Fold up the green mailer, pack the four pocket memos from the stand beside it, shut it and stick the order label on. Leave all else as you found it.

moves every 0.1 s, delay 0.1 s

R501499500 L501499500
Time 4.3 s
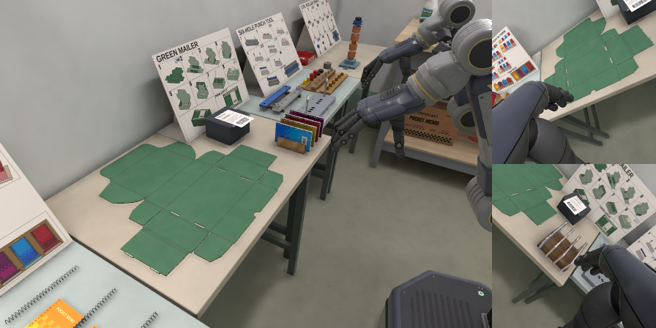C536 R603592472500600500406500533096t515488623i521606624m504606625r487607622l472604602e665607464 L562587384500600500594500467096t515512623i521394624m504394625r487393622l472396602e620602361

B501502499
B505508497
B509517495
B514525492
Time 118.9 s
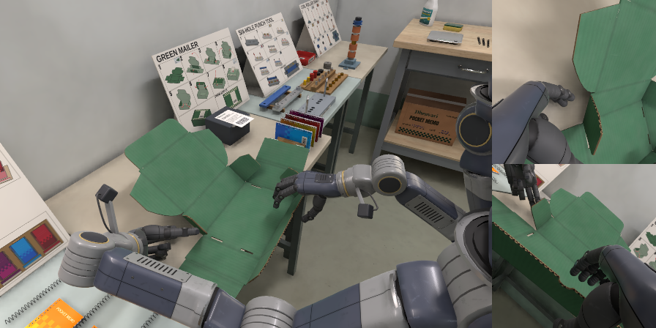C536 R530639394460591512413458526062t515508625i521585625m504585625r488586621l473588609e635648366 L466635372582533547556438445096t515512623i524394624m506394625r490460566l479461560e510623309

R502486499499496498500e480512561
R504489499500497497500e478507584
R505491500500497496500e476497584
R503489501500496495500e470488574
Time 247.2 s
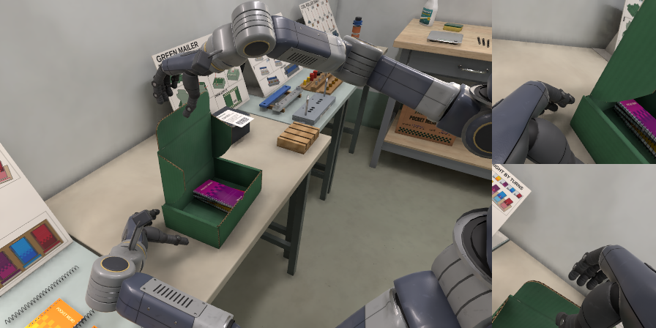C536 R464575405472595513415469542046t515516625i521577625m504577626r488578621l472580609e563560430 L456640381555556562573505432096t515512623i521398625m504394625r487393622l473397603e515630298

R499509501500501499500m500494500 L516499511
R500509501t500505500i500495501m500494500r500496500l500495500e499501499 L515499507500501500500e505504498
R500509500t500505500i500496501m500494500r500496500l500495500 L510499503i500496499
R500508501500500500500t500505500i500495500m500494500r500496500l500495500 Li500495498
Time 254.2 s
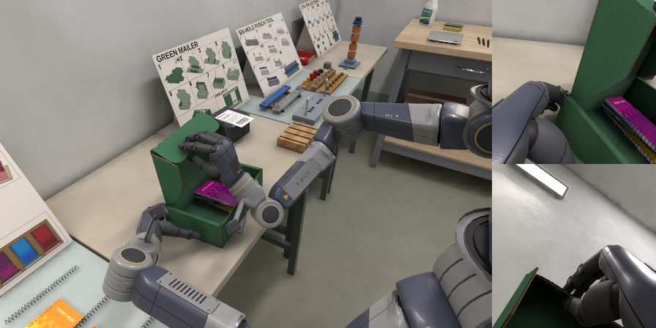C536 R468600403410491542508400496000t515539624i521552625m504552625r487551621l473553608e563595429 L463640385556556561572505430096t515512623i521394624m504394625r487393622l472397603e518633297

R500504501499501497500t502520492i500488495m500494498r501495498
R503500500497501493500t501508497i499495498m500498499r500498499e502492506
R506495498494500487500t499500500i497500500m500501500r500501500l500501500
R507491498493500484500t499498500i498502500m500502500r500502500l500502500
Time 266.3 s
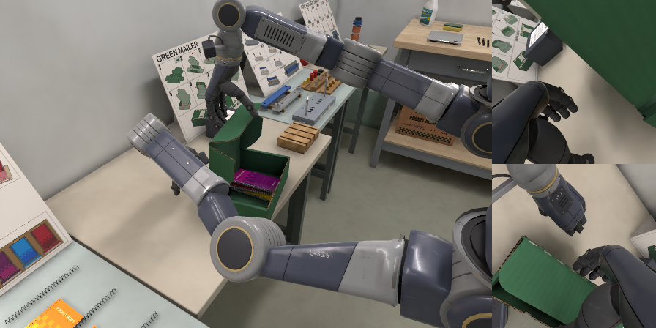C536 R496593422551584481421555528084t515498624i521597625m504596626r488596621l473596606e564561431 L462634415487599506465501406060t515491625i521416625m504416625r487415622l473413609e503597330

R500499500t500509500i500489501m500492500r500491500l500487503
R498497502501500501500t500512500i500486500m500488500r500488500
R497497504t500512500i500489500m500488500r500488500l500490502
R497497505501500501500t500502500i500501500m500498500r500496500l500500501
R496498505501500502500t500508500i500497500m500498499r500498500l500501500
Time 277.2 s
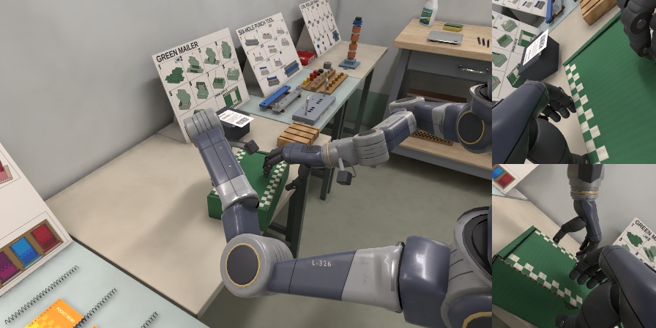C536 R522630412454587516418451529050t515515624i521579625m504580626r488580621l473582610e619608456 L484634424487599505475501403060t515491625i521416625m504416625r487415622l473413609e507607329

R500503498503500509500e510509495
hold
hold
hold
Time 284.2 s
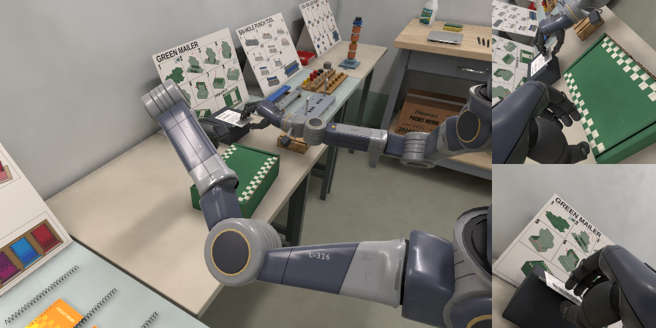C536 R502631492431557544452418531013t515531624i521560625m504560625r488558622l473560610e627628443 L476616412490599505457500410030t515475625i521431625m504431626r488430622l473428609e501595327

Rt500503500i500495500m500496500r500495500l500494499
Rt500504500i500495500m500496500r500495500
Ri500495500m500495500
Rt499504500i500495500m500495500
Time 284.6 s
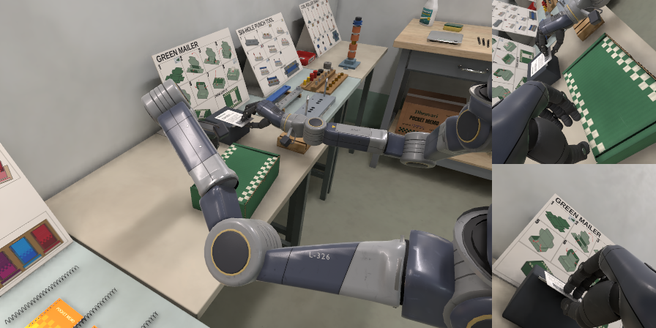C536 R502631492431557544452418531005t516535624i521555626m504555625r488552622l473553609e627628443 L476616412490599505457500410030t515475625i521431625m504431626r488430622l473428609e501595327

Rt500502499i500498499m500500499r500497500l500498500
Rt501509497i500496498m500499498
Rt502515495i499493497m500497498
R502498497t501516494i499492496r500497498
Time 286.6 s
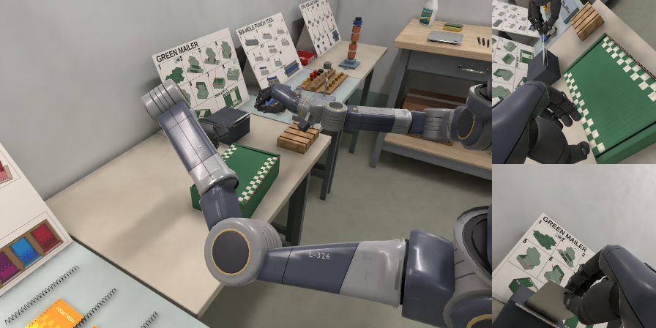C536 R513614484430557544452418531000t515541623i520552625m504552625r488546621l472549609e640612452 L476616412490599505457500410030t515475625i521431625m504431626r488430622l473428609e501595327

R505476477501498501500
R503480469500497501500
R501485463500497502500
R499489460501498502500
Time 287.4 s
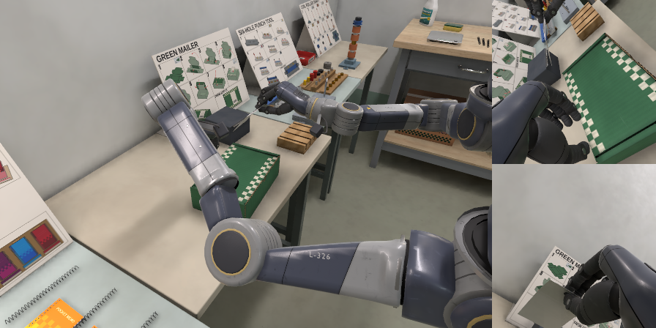C536 R512601456425553540453415526000t515541623i520552625m504552625r488546621l472549609e638606455 L476616412490599505457500410030t515475625i521431625m504431626r488430622l473428609e501595327

R491501459e475511498
R490502460500498501500e471510497
R489503460501497501500e470512495
R488506461501497501500e470513493
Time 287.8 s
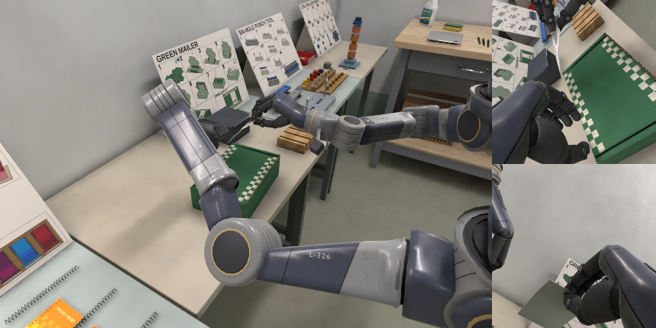C536 R507602438423552538453415523000t515541623i520552625m504552625r488546621l472549609e627611454 L476617412490599505457500410030t515475625i521431625m504431626r488430622l473428609e501595327

R487509462501497502500e471514490
R488511466501497502500e476513489
R493508479
R498503493500499501500
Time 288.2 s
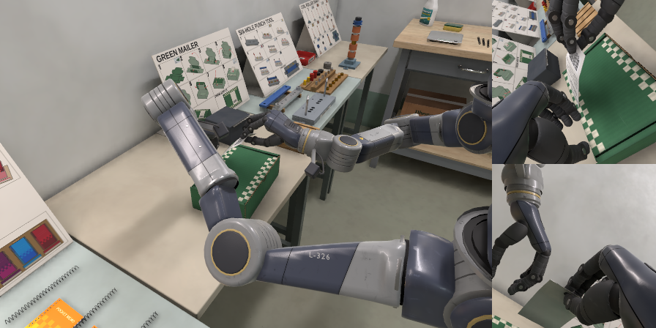C536 R502606423421550535454413520000t515541623i520552625m504552625r488546621l472549609e615617450 L476616412490599505457500410030t515475625i521431625m504431626r488430622l473428609e501595327

hold
R501499500
R500500499
R499504500
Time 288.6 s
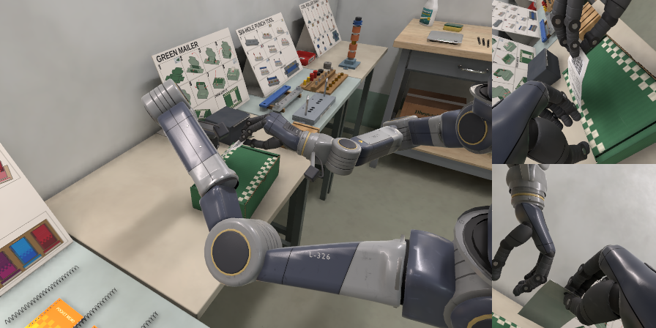C536 R501606423420549535455413520000t515541623i520552625m504552625r488546621l472549609e614618450 L476616412490599505457500410030t515475625i521431625m504431626r488430622l473428609e501595327

R498509501500501500500
R498511501
R499512500500501500500 L501499501
R503511498 L505499508500500499500
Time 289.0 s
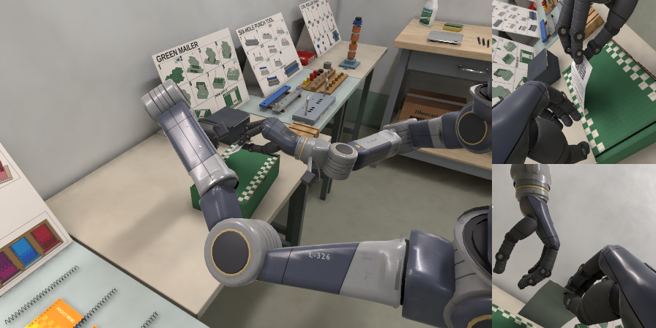C536 R500611423421550536455413520000t515541623i520552625m504552625r488546621l472549609e614620448 L476616412490599505457500410030t515475625i521431625m504431626r488430622l473428609e501595327

R508512496e505504498 L509499515
R511513495 L511500518500500499500
R511514495 L511501518499500499500
R509515495 L511502518499500499500
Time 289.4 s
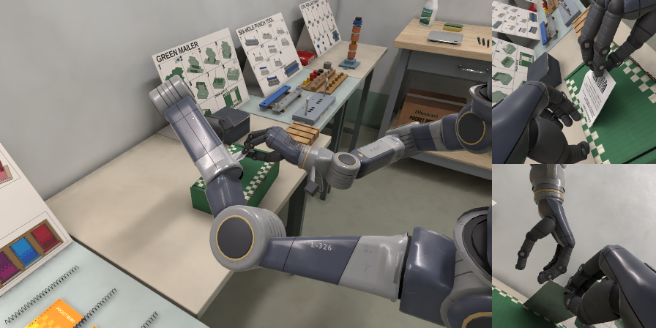C536 R504616422421549536455413521000t515541623i520552625m504552625r488546621l472549609e617622447 L479617419492600504457500410030t515475625i521431625m504431626r488430622l473428609e503593331

R508516495 L511504517500500499500
R507517496 L511507516500500498500
R506515497 L511509514499500498500
R504509497 L511513512
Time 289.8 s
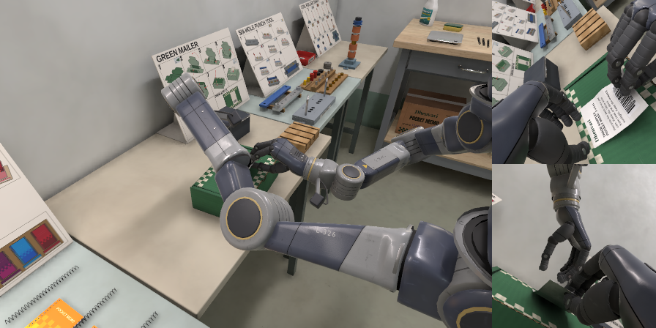C536 R507624420421549536455413521000t515541623i520552625m504552625r488546621l472549609e622626445 L484619427495600503457500410030t515475625i521431625m504431626r488430622l473428609e507591338

R502503499 L509516508500500499500
L506516504500500498500
L504514501
L502513499
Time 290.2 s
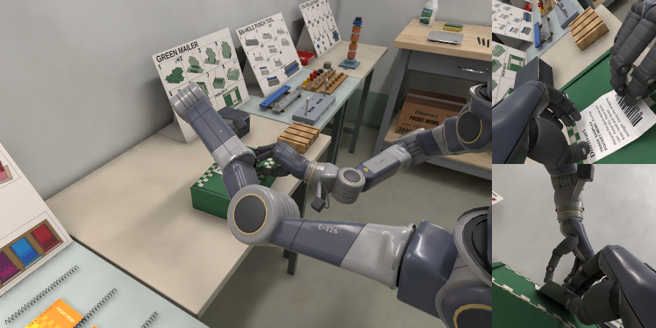C536 R507625420421550536455413521000t515541623i520552625m504552625r488546621l472549609e623626444 L487626430497600502457500410030t515475625i521431625m504431626r488430622l473428609e509593341

L501512498
L501507498
hold
hold
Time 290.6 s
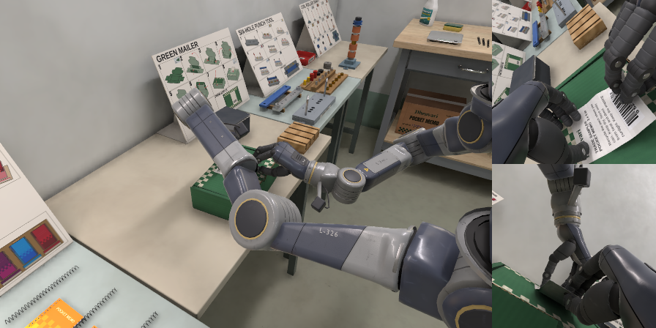C536 R507625420421549536455413521000t515541623i520552625m504552625r488546621l472549609e623626444 L488628430497600502457501410030t514475624i521431625m504431626r488430622l473428609e510595341

hold
hold
R500500500 Lt501500500
hold
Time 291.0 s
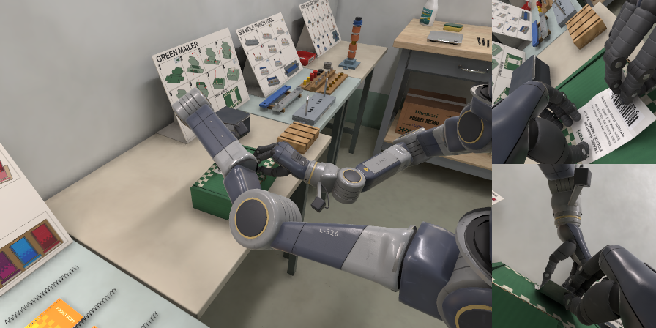C536 R507625420421550536455413521000t515541623i520552625m504552625r488546621l472549609e623626444 L488629430497600502457500410030t515476624i521431625m504431626r488430622l473428609e510595341

R500500500 Li501499501
hold
hold
Rt500506498i500496499m500498500
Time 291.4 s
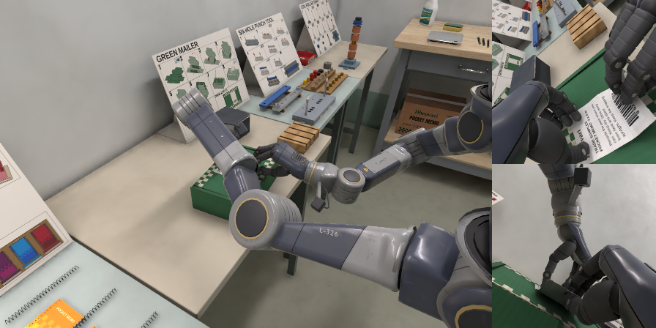C536 R507626420421550536455413521000t515541623i520552625m504552625r488546621l472549609e623626444 L488629430497600502457501410030t515476624i521432626m504431626r488430622l473428609e510595341

R501498500t501500500i500499500m500500501
R500497500t500498500i500501500m500502500r500502500l500502500 Li500498500
R502497499t500497500i500503500m500503499r500503500l500503500 L500506498499500500500
R510498495t500496500i500506500m500504499r500505500l499505500e504498501
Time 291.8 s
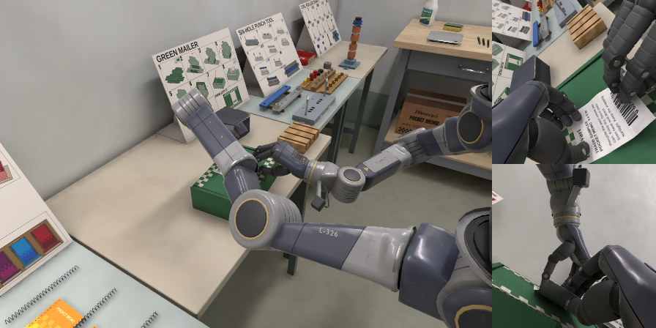C536 R507625420421550536455413521000t515539623i520553625m504553625r488547621l472550609e623626444 L488629430497600502457501410030t515476624i521431626m504431626r488430622l473428609e510595341

R519499491t500491500i500511500m500510500r500512500l499513501e510498501
R527499487500500500500t500488500i500511500m500511501r500517501l500515500e515499500 L500506498
R531502485t499489500e517500499 Lt497501500
R527508486t499491500l501507500e515499499 Lt497501500
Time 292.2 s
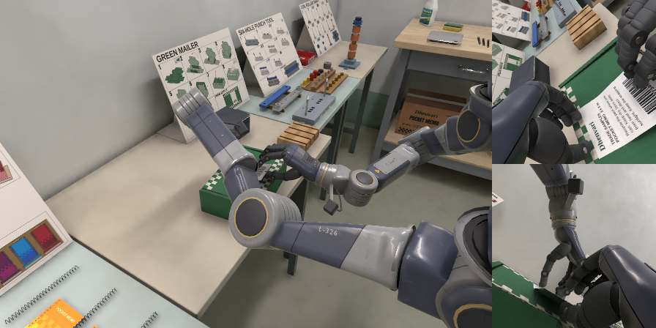C536 R516625417421550536455413521021t515528624i520564625m504564625r488562622l472564609e627626444 L488629430497600502456501410029t518475624i522431625m504431626r488430622l473428609e510595341

R519514491 Lt496502500
R509522496t500496500 Lt496502500
R502527499t500499500 L499506498
R494528502 L504506495t495502501i499499500
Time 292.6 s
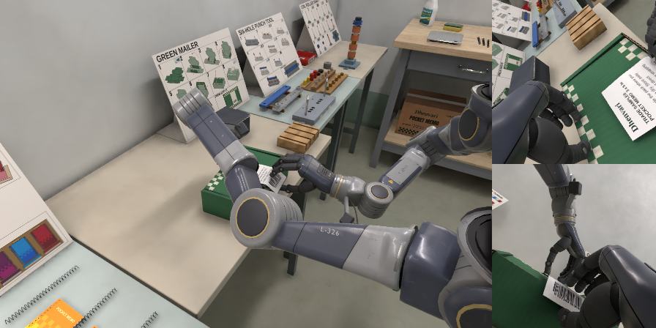C536 R523632413421549536455413521029t515522624i520566625m504567626r488566622l472569609e632625444 L488629430497600502457501410029t517475624i521431625m504431626r488430622l473428609e510595341

R489525505t500504501 L510506492
R491520503t500506500m500497499r500499499 L514507491t498503501
R494517502i501494499m500492498r500496499 L515507492e497515488
Rt501507499m500493498r500496499l500497500 L513506493t505503501i501500500e497512488
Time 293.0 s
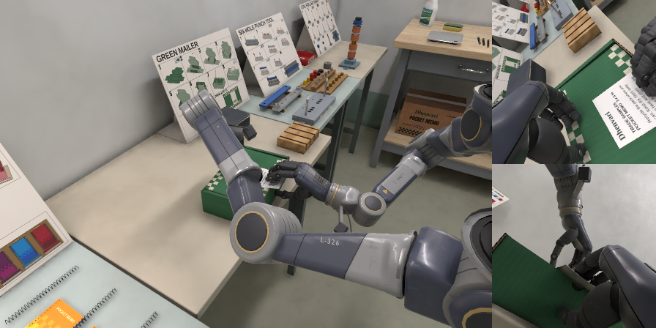C536 R521637414420546537458411519036t514524624i521574626m504575627r487573622l472569609e631627443 L493629428496600502457500410030t509475624i520430625m504431626r488430622l473428609e509599338

Rr500497499l500499500 L513506493t506502501
R494514503i500490498 L513506493t508502500
Rt501506499r501497499 L514506493t508501500i500501500
Rr501498499 L514506493t509500500
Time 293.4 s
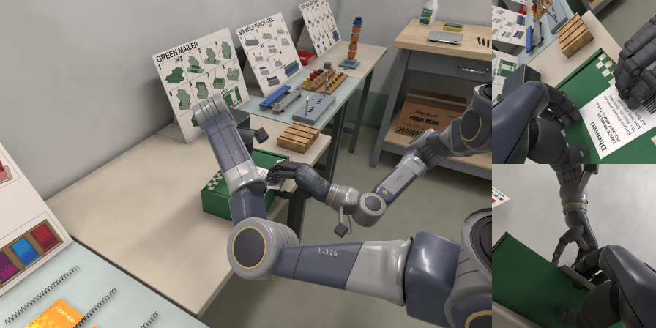C536 R521638414420547537457412519036t515525624i521576626m504577627r487574622l472570610e631627443 L498629425495600502457500410032t512477624i520430625m504431626r488430622l473428609e508603334

L517506492
Rr500499500 L521506491i504502500
L525506490t501499500i505502500m500501500
L524506492t501495499i506505499m501502499
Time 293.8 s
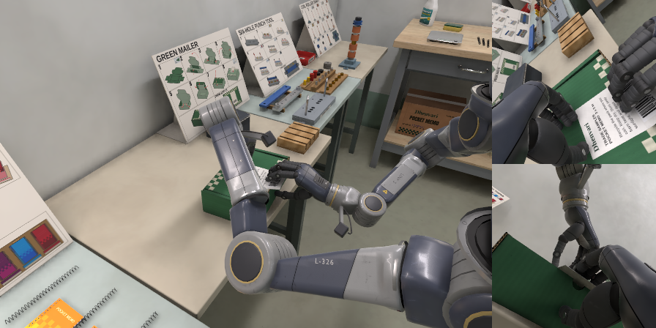C536 R521637414420547537457412520036t514525624i521575626m503577626r488574622l472570609e631627443 L500629423494600504460501408032t514475624i515427625m503430626r488430622l473428609e508607331

Lt502495499m501503499
Lt503495499i504506499
Lt502498500i500501500
R494512503 Lt501501500
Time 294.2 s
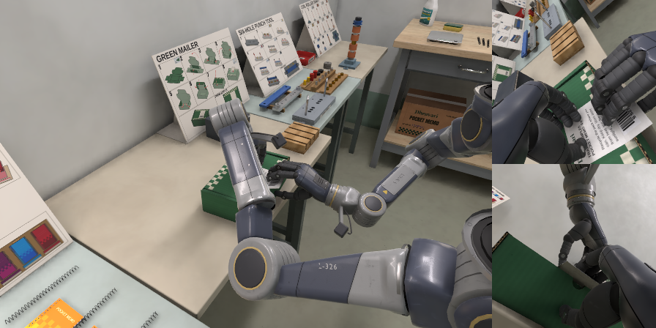C536 R521638414420547537457412520036t514526624i521576626m503577627r487575622l472570610e631627443 L507629421496600503457501410022t515470623i521433624m504433625r487430622l473428609e509609329

R496508502l500499500 Lt500502501m500499500
R497503502 Lt500503501i500499501
R498499501499501498500 Lt500503501
R500495500 Lt500504501i500498501
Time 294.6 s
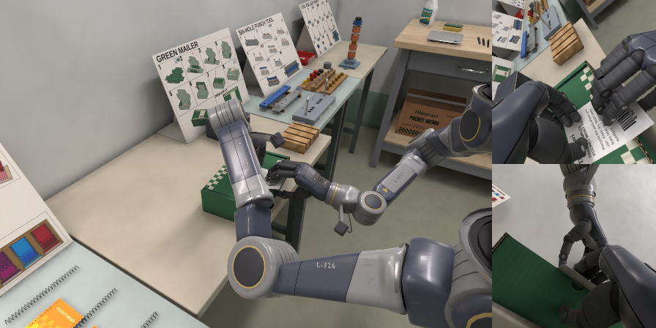C536 R521637414421548537456413520035t515525624i521574626m503575627r487574622l472570610e631627443 L507629421497600502457501410023t515470623i521434625m504432625r487430622l473428609e509609330

R501492499499501499500r500499500l500499500
R503490499 Lm500499501
R504489498r500499500 Lt499504501
R505490497t500495501i500503501m500501500r500497500l500503500
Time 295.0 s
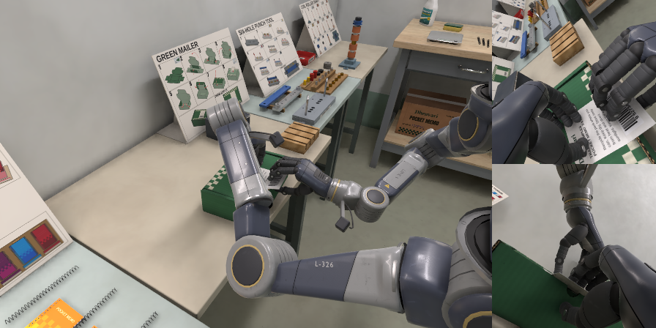C536 R522634414422550537455413522022t515530624i521565624m504568625r488573622l472569610e631627443 L506629422497600502457501410023t516471623i521434625m504432625r487430622l473428609e508609330

R506492497i500504501
R507495496 Lm500499500
R505497497
hold
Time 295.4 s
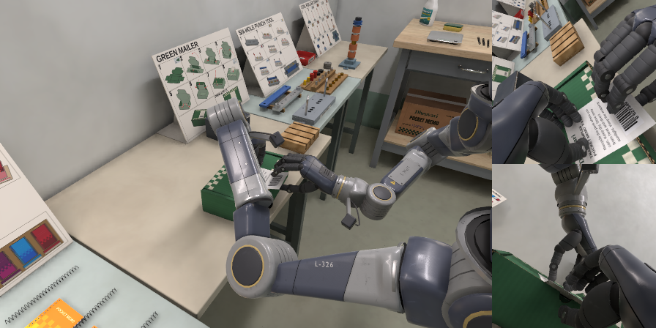C536 R524631413422550537455413522029t515525625i521569625m504569625r488570622l472572610e633626443 L506629422497600502457501410024t516471623i521434625m504432625r487430622l473428609e508609330

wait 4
R500501499
hold
hold
hold
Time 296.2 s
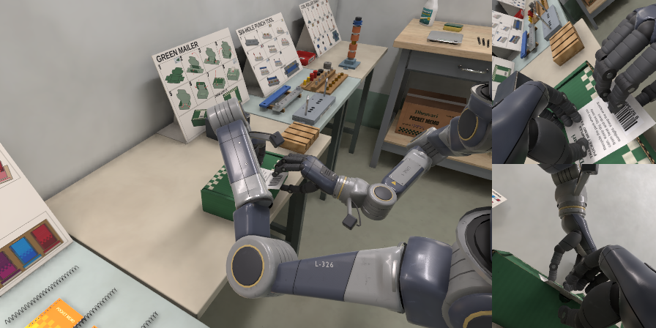C536 R524631413422550537455413522030t515524625i521569625m504569625r488570622l472572610e633626443 L506629422497600502457501410024t516471623i521434625m504431625r487430622l473428609e508609330

Rt500506500i500495500m500495500r500495500l500495500 L499497495
L499490491
R500499498t500506500i500495500m500495500r500495500l500495500 L499486488t499503500
Rt500505500i500495500m500495500r500495500l500494500 L499488484
Rt500505500i500495500m500495500r500495500l500494500 L498492481t500501500
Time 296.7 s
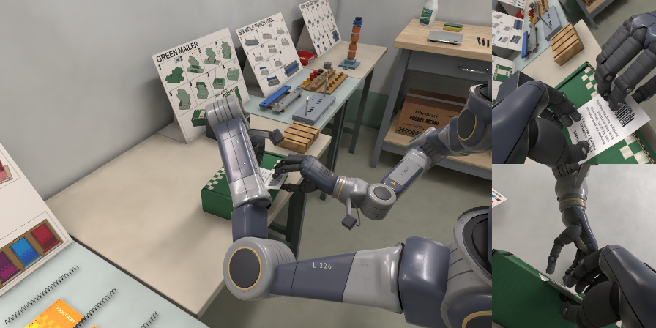C536 R524631413422550537455413522019t515530625i521564625m504564625r488565622l472567610e633626443 L506626419497600502457500410029t515475624i521432625m504431625r487430622l473428609e507608328

Rt500505500i500495500m500495500r500495500l500494500 L498496479e495503485
Rt500505500i500495500m500495500r500495500l500494500 L497499479
Rt499505500i500495500m500495500r500495500l500494500 L497502480
Rt499505500i500494500m500495500r500494500l500494500 L498505481
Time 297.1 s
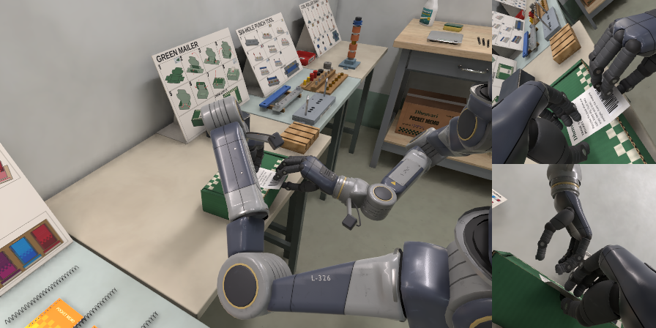C536 R524631412422550537455413522007t516536625i521558626m504558625r488559622l472560610e633626443 L504624410497600502457500410030t515476624i521431625m504431625r487430622l473428609e506610322

Rt500506500i500494500m500495500r500494500l500495499 L498508483
Rt500503499i500498499m500499500 L499513486
Rt501509497i499496498m501499499r500495500l500497500 L499514490
R500496500t502515494i499493497m501497498r500497499 L500510494
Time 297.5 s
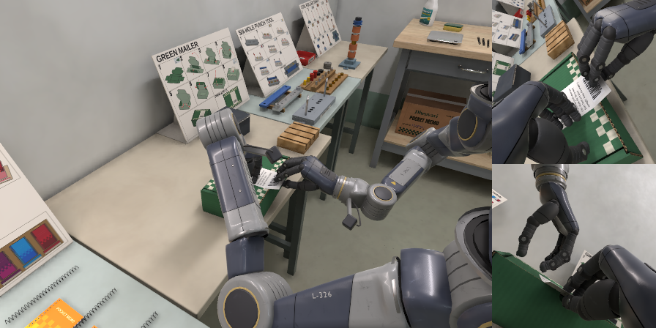C536 R524631412422550537455413522000t515539625i521553626m504554626r487553622l473553609e633626443 L503628403497600502457500410030t515476624i521431625m504431625r487430622l473428609e506615316

R499492500t502518493i499491497m501496498r501496498
R498491501r501496498 Li501500500
R498491501i499491496m500495498l500499500 L500503499t500501501
R497491501r500498499
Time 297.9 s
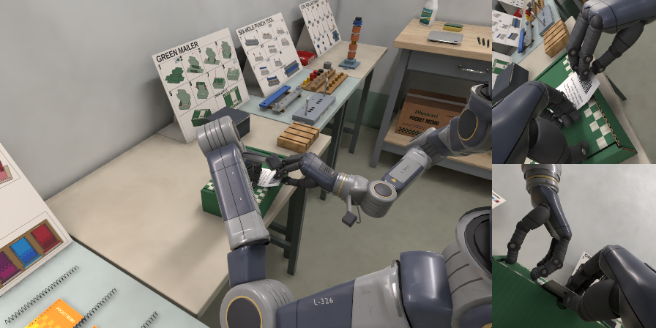C536 R524628413422550537455413522000t515542624i521553626m505554625r488550622l472551610e632626443 L503629402497600502457501410029t515475624i520430625m504431625r487430622l473428609e507616315

R496491501
R496491502
R495492502 Lt500503500
R494493503
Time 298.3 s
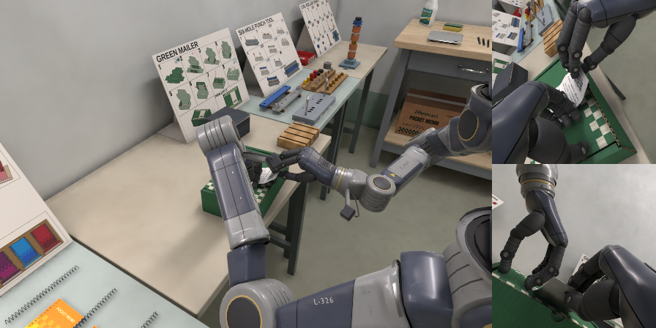C536 R522624413422550537455413522000t515543624i520553625m504554625r488548621l472550610e631626443 L503629402497600502457500410028t515474624i521430625m504431625r487430622l473428609e507616315

R494494502 Li500501500
Lt500503501
R500498499
Lt500503501
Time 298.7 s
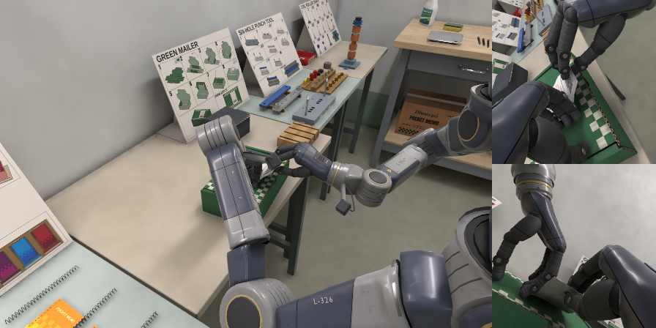C536 R520622415422550537455413522000t515543624i520553625m504554625r488548621l472550610e630627443 L503629402497600502457500410029t515475624i521431625m504431625r487430622l473428609e507616315

hold
L499502498
R500500499 L495492497i499500500
R499499499 L489482495
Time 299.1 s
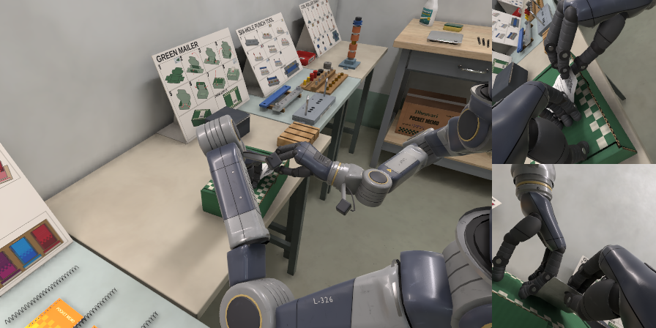C536 R520622415422550537455413522000t515543624i520553625m504554625r488548621l472550610e630627443 L503629402497600502457500410029t515475624i521431625m504431625r487430622l473428609e507616315

R498492500 L483477498t500501500
R496486501t502514495m500494497 L478479503t500499499
R494484502 L475483509t500498499i501500500
R492485503500501500500 L475487513
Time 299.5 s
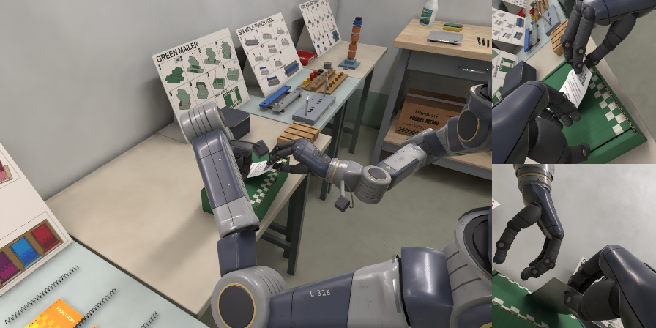C536 R518619415422550537455413522000t515543624i520553625m504554625r488548621l472550610e629627443 L496621402497600501457500410031t515477625i520431625m504431625r487430622l473428609e503609317

R491486504 L476490517
R489488505 L478492520
R487490506 L484495523
R487493506e486496503 L491497524
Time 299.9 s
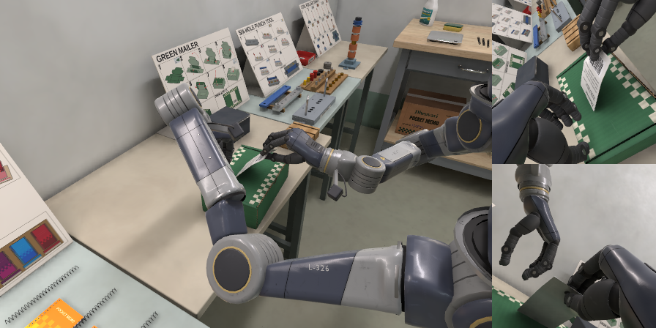C536 R514613417422550538455413522000t515543624i520553625m504554625r488548621l472550610e624627444 L485617410498600501457500410030t515476624i521431625m504431625r487430622l473428609e502599325

R486497506501501500500e487496503 L496498515
R487502506e490499500 L500499506
R495508501e499502498 L504499506
R504512497e506505497 L509499511
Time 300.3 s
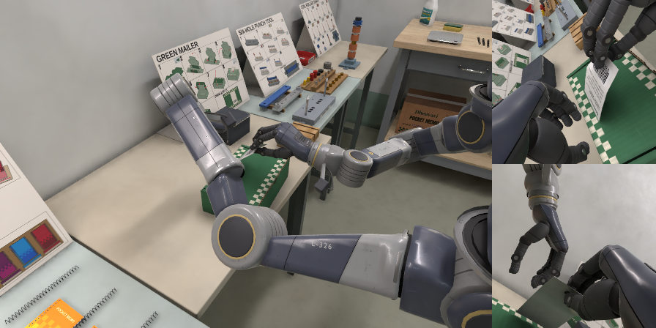C536 R508612421423550539455413522000t515543624i520553625m504554625r488548621l472550610e619626444 L482616417497600501457500410030t515476624i521431625m504431625r487430622l473428609e504593332

R510514496e510505496 L512500514
R511515496e510504496 L512502513
R509515495e509503496 L512504512
R508516495e508503497 L511506511
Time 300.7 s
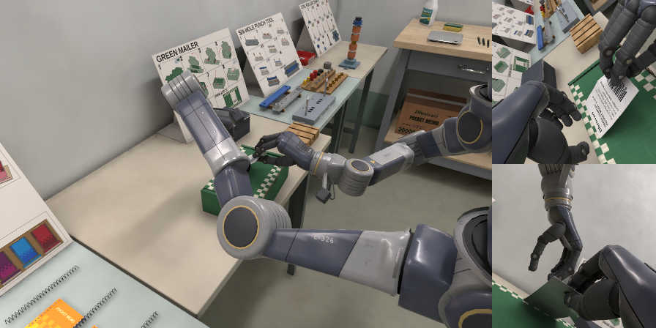C536 R511618419422550539455413522000t515543624i520553625m504554625r488548621l472550610e623628443 L486617423497600501457500410030t515476624i521431625m504431625r487430622l473428609e506593336

R507516496e507503497 L512509509
R506515497e506502497 L512511506
R503509498e503501498 L511513503
L510514501
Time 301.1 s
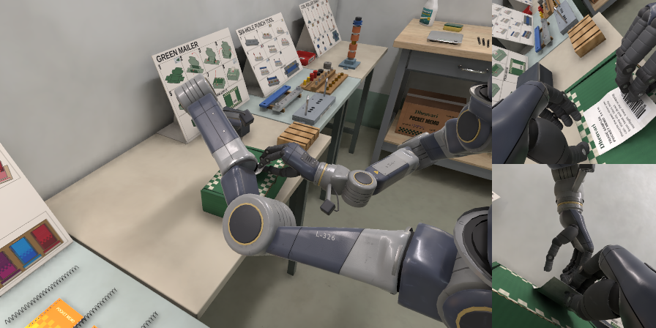C536 R513625418422550539455413522000t515543624i520553625m504554625r488548621l472550610e627629442 L491621427497600501457500410030t515476624i521431625m504431625r487430622l473428609e508595338

Rt501513495i500490496 L507514500
L504514499e500507496
L501513498
L500511498
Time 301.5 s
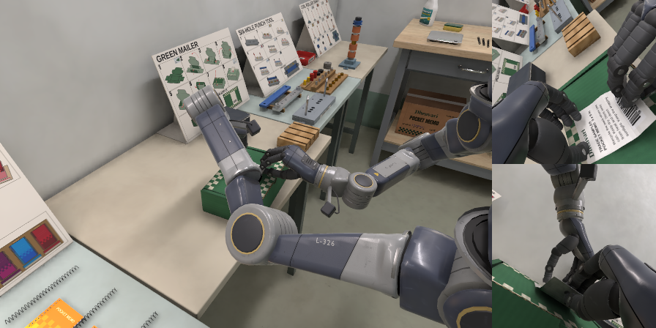C536 R514626418422550539455413522000t515543624i521553625m504553625r488548621l472550610e627629442 L494627428497600501457500410030t515476624i521431625m504431625r487430622l473428609e508599337

L501506499
hold
L500506499i500499500
hold
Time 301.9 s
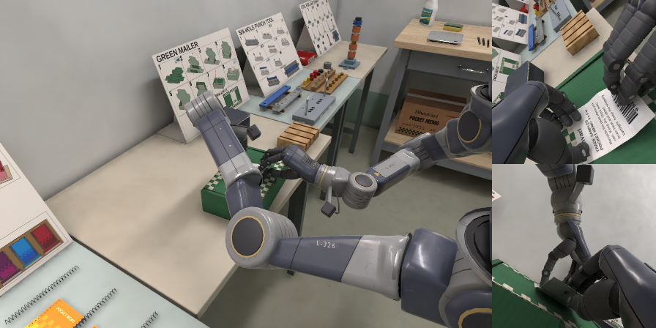C536 R514626418422550539455413522000t515543624i521553625m504553625r488548621l472550610e627629442 L494629428497600502457500410030t515476624i521432625m504431625r487430622l473428609e508600336

Rt501510496i500493497m500496497 Lt501499501
R500499499t500503499i500498499m500498499 Li499498501
R501498499t500499500i500501500m500501500r500501500l500501500
Rt500498500i500502500m500502500r500503500l500503500
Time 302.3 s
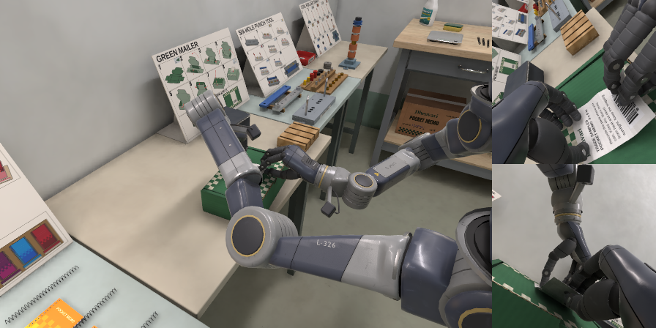C536 R514626418422550539455413522000t514542624i521554625m503554625r488548621l472550610e627629442 L494629428497600502457500410030t515476624i521431625m504431625r487430622l473428609e508600337

R500498500t500497500i500503500m500504500r500504500l500504500 Li500499500
R500497500t500496500i500505500m500505500r500505500l500505500 Lt501499500
Rt500486500i500512500m500511500r500515501l499513500
Rt500482499i500511500m500511500l500516500
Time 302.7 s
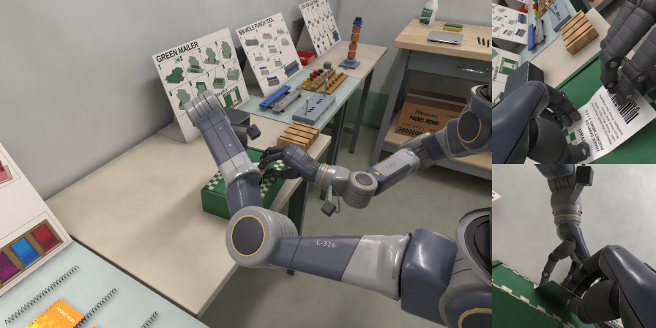C536 R514625418423550539455413522003t515539624i521557625m503557625r488552621l473554609e627629442 L494629428497600502457500410030t515476625i521431625m504431625r487430622l473428609e508600337

Rt501483499r500509500l500512500
R501499499t500489499r500506500l500507500 L500500499500500500500
hold
Lt499500500
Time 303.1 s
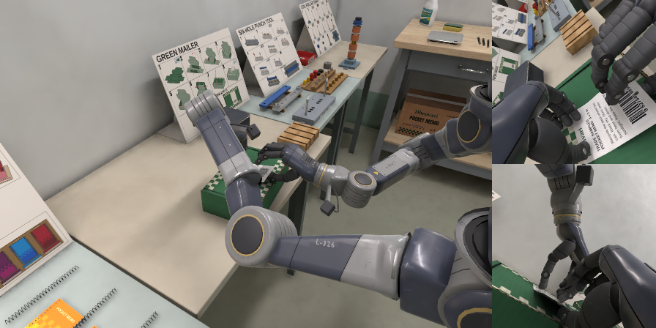C536 R513625418422550539455413522031t515522623i521568625m503568625r488566621l472570610e627629442 L494629428497600501457499410030t516475625i521430625m504431625r487430622l473428609e508600337

Rt500497500
Rt499498501 L501500499
Rt499499501 Li501500500
Rt499500501
